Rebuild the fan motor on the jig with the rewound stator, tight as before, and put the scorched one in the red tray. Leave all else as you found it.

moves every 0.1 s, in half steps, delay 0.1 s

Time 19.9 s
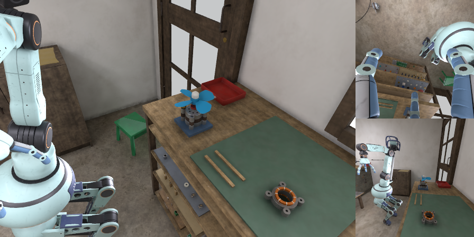C539 R403612327500600501469500595142t500418647i571541647m429541647e386553412

hold
R500498500
R498490500e496488500
R498478500e492476498
R496468498e488464496
R492458496500500498500e486458496
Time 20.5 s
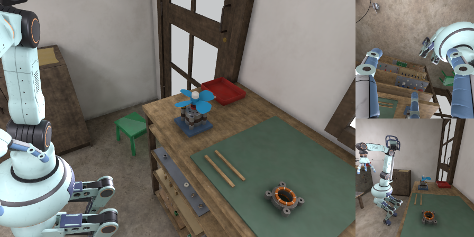C539 R403607327500600501469500595142t500418647i571541647m429541647e385549411

R488448496e486452494
R488442496502500498500e486452494
R490448496502500498500e486454494
R492456498e488454496
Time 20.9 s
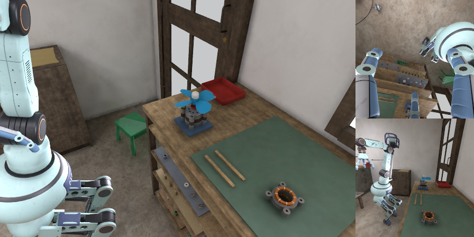C539 R400596326502600501469499595142t500418647i571541647m429541647e382539410

R492458498500500498500e488454498
R494458498e490456498
R496460498500500498500e490458496
R496458498e492458496
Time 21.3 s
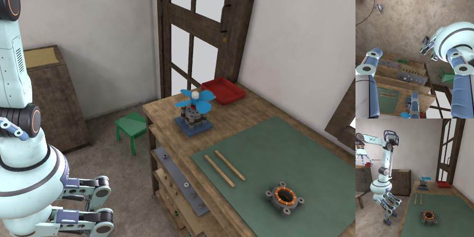C539 R399586325503600501469500595142t500418647i571541647m429541647e379529410

R496462500502500498500e492458498
R498460500e494458498
R498458500500500498500e494458498
R500462500500500498500e496460500
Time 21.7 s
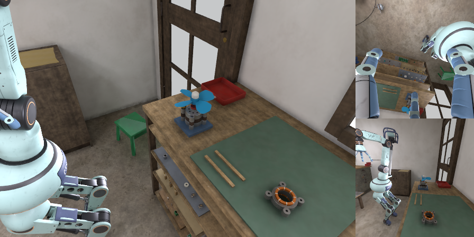C539 R399578325504600502469499595142t500418647i571541647m429541647e378520409

R500462500e496460498
R500460500e498460498
R500460500500500498500e498460498
R502460500e498458498
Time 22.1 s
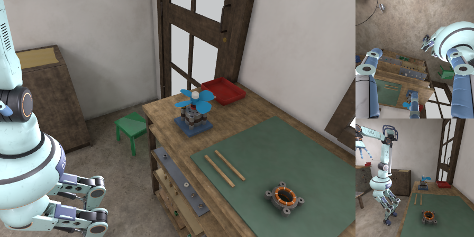C539 R399569325506600502469500595142t500418647i571541647m429541647e377511409

R502460500502500498500e498458498
R504460500502500498500e498458498
R504458502502500496500e498458500
R504456502e498456500
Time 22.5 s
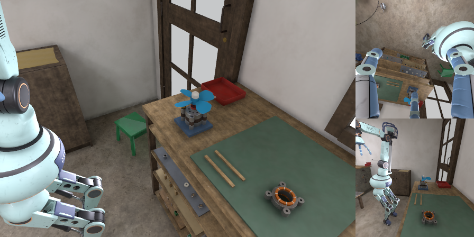C539 R399560325508600503469499595142t500418647i571541647m429541647e377502409

R504458502500500496500e498454500
R504466502e496452500
R502478502500500498500e498464500
R502490500
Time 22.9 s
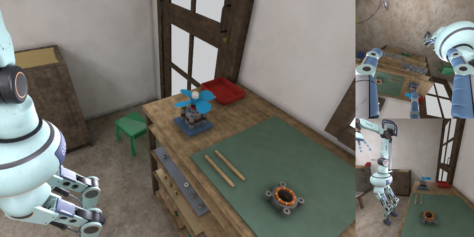C539 R400552326510599503469500595142t500418647i571541647m429541647e376493409

hold
hold
hold
hold
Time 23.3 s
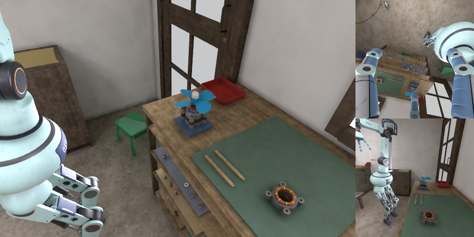C539 R400552326510599503469500595142t500418647i571541647m429541647e376493409

hold
B505498503
B514494508
B526489515
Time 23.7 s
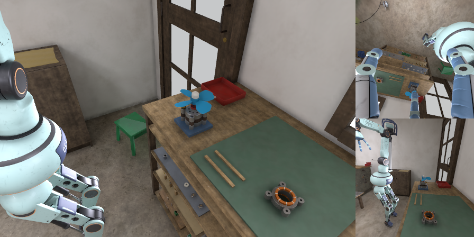C539 R402552326510599503468500595142t500418647i571541647m429541647e379493409

B538485522
B547481527
B554478531
B558477533
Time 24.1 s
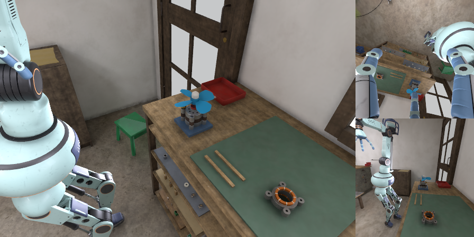C539 R429552327510599504461500592142t500418647i571541647m429541647e398493408

B559477534
B557478533
B554479531
B548481528
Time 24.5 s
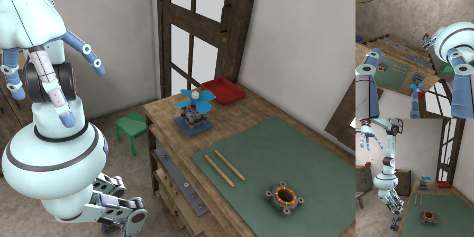C539 R459552332509599505453500588142t500418647i571541647m429541647e424493409

B539484523
B528488517
B517493510
hold
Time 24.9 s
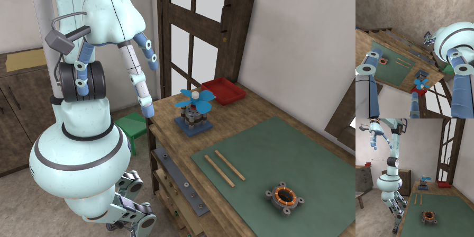C539 R481552336508599506447500585142t500418647i571541647m429541647e438493411

hold
hold
hold
hold
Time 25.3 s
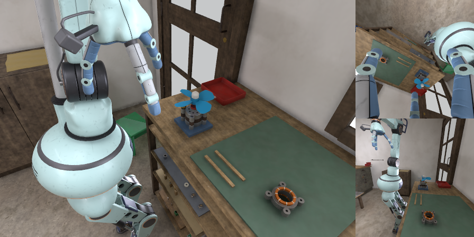C539 R480552336509599506447500585142t500418647i571541647m429541647e438493411

hold
hold
hold
hold
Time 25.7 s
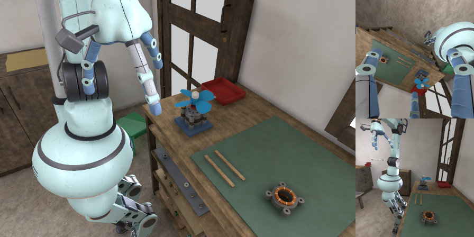C539 R481552336509599506447500585142t500418647i571541647m429541647e438493411

hold
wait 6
R514510508498476500500t500502500i498499500m502499500
R528518515496450498500t500512500i490494500m510494500
R537524521494436498500i490494500m510494500
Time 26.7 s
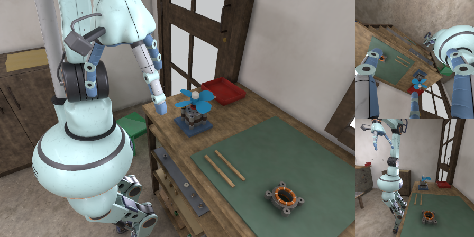C539 R485555339508600506428502570132t500426647i564537647m436537647e437493411

R541526523492430496500t500510499i491495499m509495499
R541528527494426496500t500507499i491495499m509495499
R537528529494426498500t500506500i490495500m510495500
R537528529494428498500t500505500i489494500m511494500
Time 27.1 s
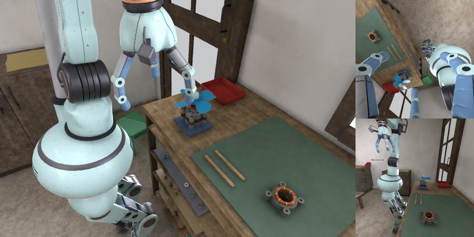C539 R493561345507600505403505522108t500435646i553531647m447531647e436493410

R535528531494428496500t500506500i489494500m511494500
R533528533494428496500t500507500i490494500m510494500
R533530537496426498500t500508500i490494499m510494499
R531528537496428498500t500509500i490494495m510494495
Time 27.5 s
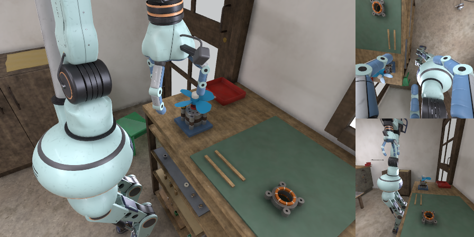C539 R500567352506600504406507467083t500444646i540523646m460523646e435492410

R531530539496426498500t500509500i490494491m510494491
R529528541496426498500t500509500i489494487m511494487
R527528543496428498500t500511495i496497494m504497494
R527530545496428496500t500512492i496498495m503498495
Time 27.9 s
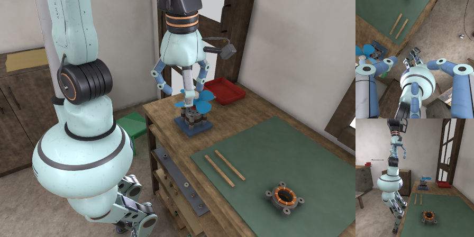C539 R506574361505600503437505422057t500457644i529517635m471517635e434492408

R525530547496426496500t500512490m501499498
R523530547496428498500t500506494
R523530549496426500500t500503496
R521530551498428500500t500502497
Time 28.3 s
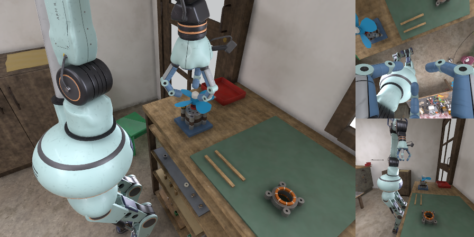C539 R511580372503600502488503401049t500466635i527516633m472516633e434492407

R520530555498428498500t500503499i498498499m503498499
R518530558498428498500t500505500i492495496m509495496
R518530558498428498500t500500499i501500500m500501500
R518530560498426500500t500499498m497502501
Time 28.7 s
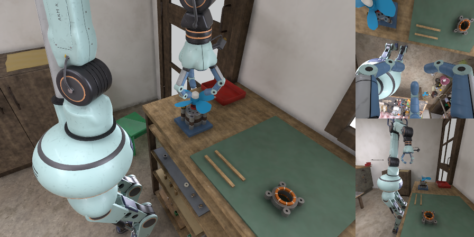C539 R515587385503600502542500409042t500469634i524514631m476514631e435492405

R516530562498426500500
R514532564498428500500
R512532566498428500500
R512532568498428498500
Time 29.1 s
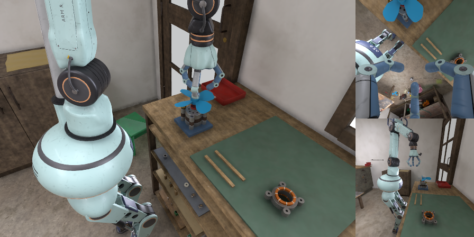C539 R517593397502600501579499439048t500468633i528516633m472516633e438492403

R510532570500426500500
R508532572500426500500
R508532574500428500500
R506532574500428500500
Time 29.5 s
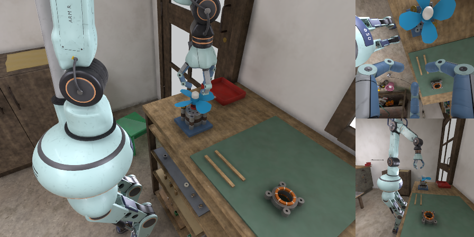C539 R519601415501600500600499497048t500468633i528516633m472516633e444492403

R504532578500426500500
R504532580500428500500
R502534580500430502500
R502536578500434502500
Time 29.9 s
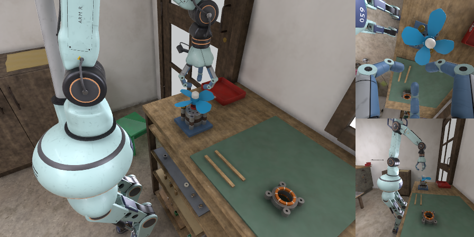C539 R519607430500600500590500543048t500468633i528516633m472516633e452494407

R500542574500440500500
R499548546500460500500
R500548516502482500500
R500530502502494500500
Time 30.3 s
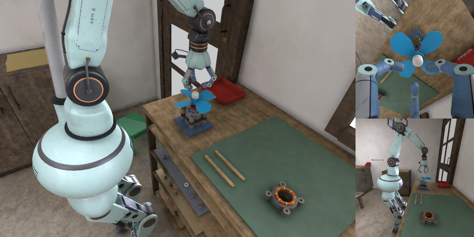C539 R519618440500600500572500569048t500468633i528516633m472516633e460497412

hold
R498500500
hold
hold
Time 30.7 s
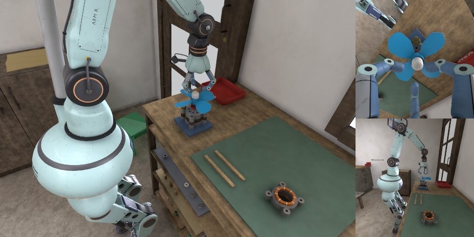C539 R519618440500600500572500570048t500468633i528516633m472516633e461497412

hold
R500520508t500502500i497498499m503498499
R498538514t500509497i488493494m512493494
R498548512t500504499i494497498m505497498
R500544504t500512495i486492493m514492493
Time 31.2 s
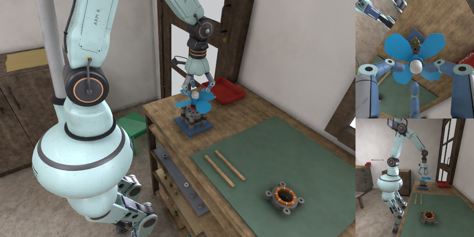C539 R519624442500600500572500569035t500473631i522512630m479512630e465500415

R500528500t500497501i505503503m495503503
Rt500496502
Rt500493503i509506505m491505505
Rt500497501i504503502m496502502
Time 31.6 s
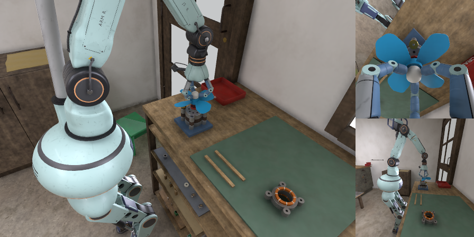C539 R519629442500600500572500569040t500472632i524514632m476514632e467501416

Ri501501501
Rt500506500i492495500m508495500
Rt500509500i490494500m510494500
Rt500513500i489494500m510494500
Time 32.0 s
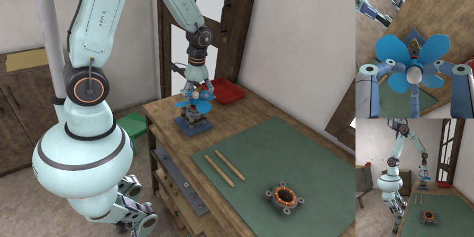C539 R519629442500600500572500569031t500475633i520512633m480512633e467501416

Rt500510500i495497500m505498500
Rt500498499i497498498m504498498
Rt500505493i486491488m515491488
Rt500513488i477486478m524485478
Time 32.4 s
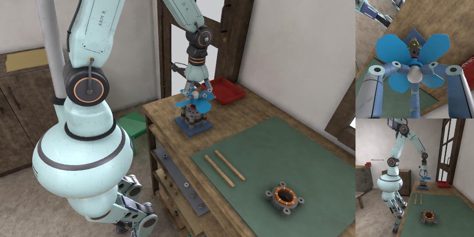C539 R519629442500600500572500569024t500478632i516509633m482510633e467501416

Rt500514490i479488482m522487482
R498496498m521488483
R498492500t500513492i481490485m520489485
R500488500t500515490i479488482m522487482
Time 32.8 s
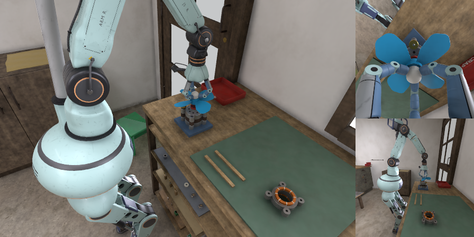C539 R519628442500600500572500569023t500479631i516509632m483510632e467501416

R500486500i478488482
R500486500t500513492i481490485m519488485
R500486500
R500484500
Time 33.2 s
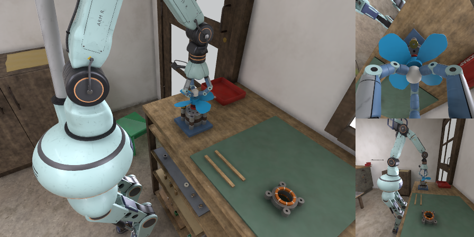C539 R519625442500600500572500569023t500479631i516509632m483510632e465500415

R500480500
R500482500
hold
R500498500
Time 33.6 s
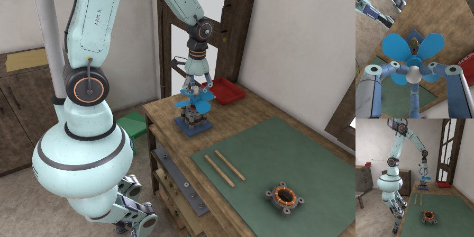C539 R519622442500600500572500569023t500479631i516509632m483510632e463499414

hold
hold
R500480498t500511493i482491487m518489487
R506464494t500509494i485492489m515491489
R531476471t500507495i487493491m513492491
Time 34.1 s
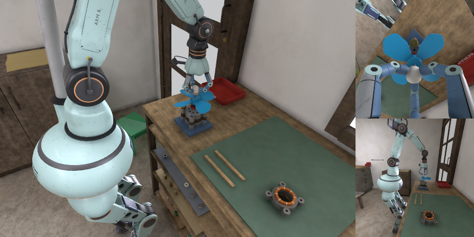C539 R519618442500600500572500569023t500479631i516509632m483509632e461498412

R559502446t500506496i488494492m512493492
R578524430t500506497i489495493m511493493
R584534424
R586538420
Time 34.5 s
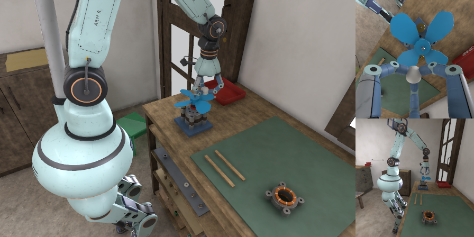C539 R534621428500600500572500569023t500478631i516508632m483509632e471502411

R586540420t500508496i488494492m512493492
R584542422m513493492
R580546426m512493492
R566560440
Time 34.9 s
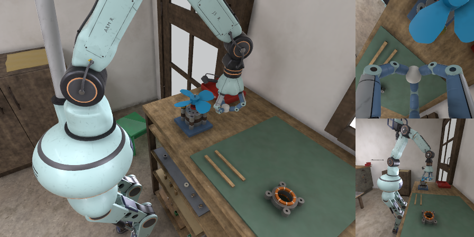C539 R553630412499600501572500569023t500478631i516508632m483509632e487511407

R549578457
R525590477
R508594492
R500592500
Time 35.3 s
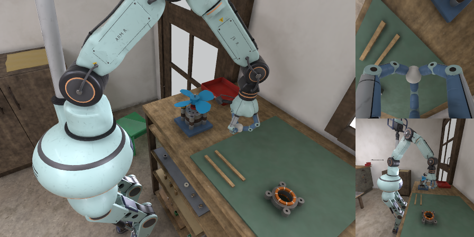C539 R559646406499600500572500569023t500478631i516508632m483509632e501522405

R500586502
R500570502
R500550500
R500524500t500506497i491495494m510494494
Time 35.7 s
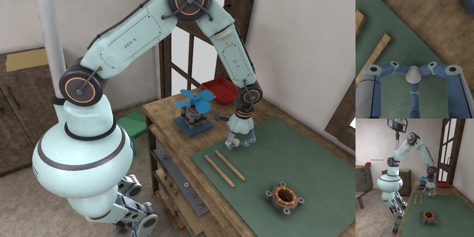C539 R559663406500600500572500569023t500478631i516508632m483509632e508531406

Rt500504498i493496496m508495496
hold
hold
Rt500503499i494497497m506496497
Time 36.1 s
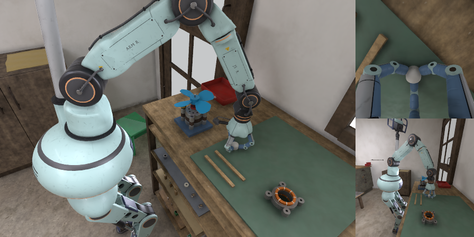C539 R559665406500600500572500569024t500478632i516508632m482509632e508532406

R500498500t500501500i498499499m502499499
R500496500t500499500i501501500m499501500
R500492500t500497500i503502500m498502500
R500474500t500495500i504503500m496502500
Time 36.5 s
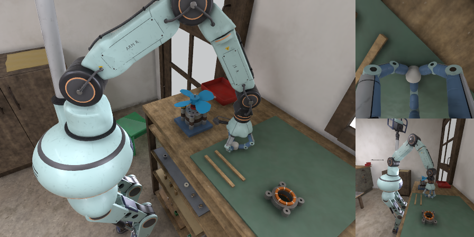C539 R560664406500600500572500569027t500476632i518509632m481510633e508531406

R498448500t500488503i513508501m489507501
R498418500t500492502i510507502m491506501
R498394502t500496501
R490384508m498502500
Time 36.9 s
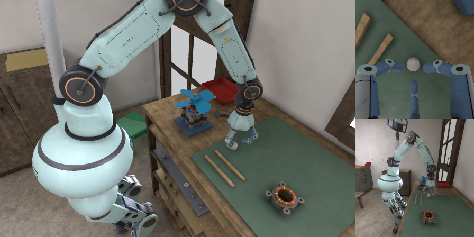C539 R559651406500600500572500569048t500466634i527516634m472515634e500521405

R477392521
R453414545
R432440564
R420456574500502502500
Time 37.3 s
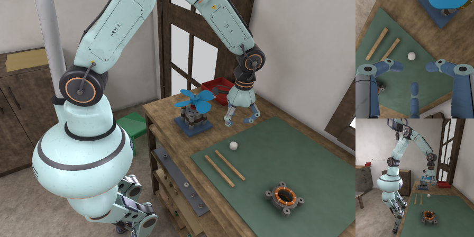C539 R550629415501600500572500569050t500467634i528517634m471516634e484508408

R416462578
R414464578
R416466578
R418472576
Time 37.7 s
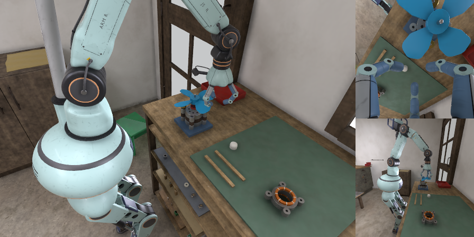C539 R531620431501600500573500569050t500467634i528517634m471516634e468500412

R422484572
R445518552
R473552527
R492564510
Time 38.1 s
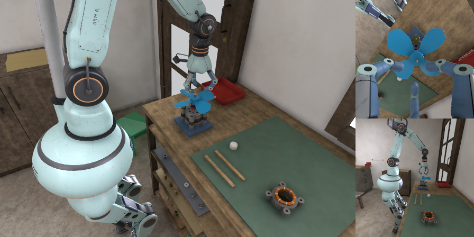C539 R519623442500600499573500569050t500467634i528517634m471516634e464499414

R500554504
R500530500
hold
hold
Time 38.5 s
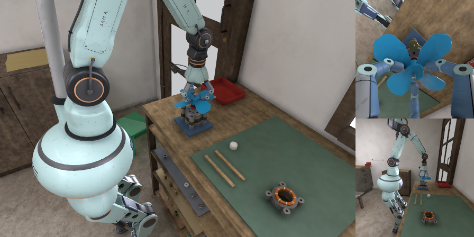C539 R519631442500600500573500569050t500467634i528517634m471516634e469501417

R500502500
hold
R500500500
hold
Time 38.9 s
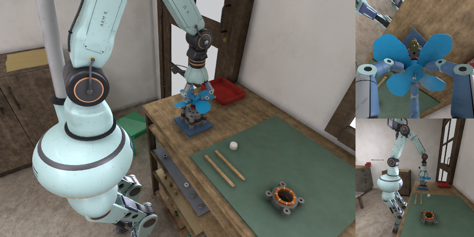C539 R519631442500600500573500569050t500467634i528517634m471516634e469502417

hold
Rt500506499i495497499m505497499
Rt500512499i490494499m511494499
hold
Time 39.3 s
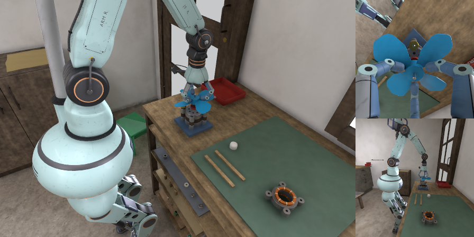C539 R519631442500600500573500569040t500472633i524514634m475514633e469501417

Rt500508499i495497499
Rt500503499i497498498m503498498
Rt500506496i493496495m507496495
Rt500509494i489493492m511493492
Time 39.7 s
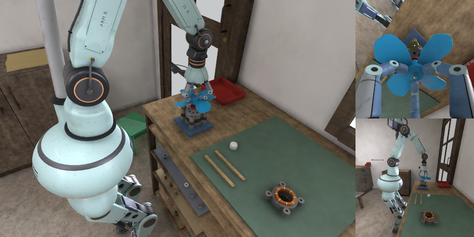C539 R519631442500600500573500569033t500476634i521513633m478513633e469501417

Rt500510494i488493492m512492492
R500496500t500507496i492495495m508495495
R500480500
R500460500
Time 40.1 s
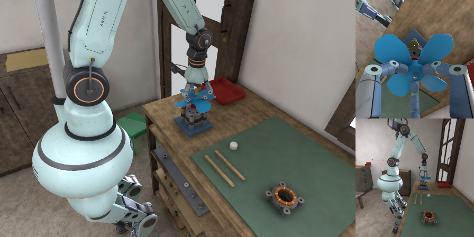C539 R519629442500600500573500569032t500476633i521513633m479512633e468501416

R500442500
R504434498
R524438485500492500500
R549454471500482500500t500508495i490494494m510494494
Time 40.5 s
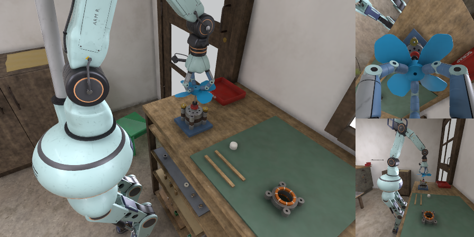C539 R522615440500600500570500572032t500476633i521513633m479512633e461497412

R577484456500474500500t500509495i489493494
R596514445498470500500t500510494m511493493
R602528441498468500500
R604530441500466498500
